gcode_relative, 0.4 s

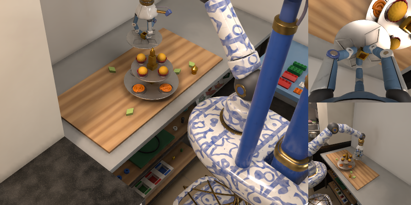R 612 -39 180, 0 0 -100, -10 100 0, 19, tips 0 -15 145, 17 9 145, -17 8 145. Base. Camera -419 944 1188, 50 -51 -71, -69 -72 4

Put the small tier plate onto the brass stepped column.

G91 G1 X-59.5 Y20.2 Z55.3 A0.0 B0.0 C0.0 S4.3
M100 (index) -0.2 1.3 -1.0
M100 (middle) 0.2 1.3 -0.1
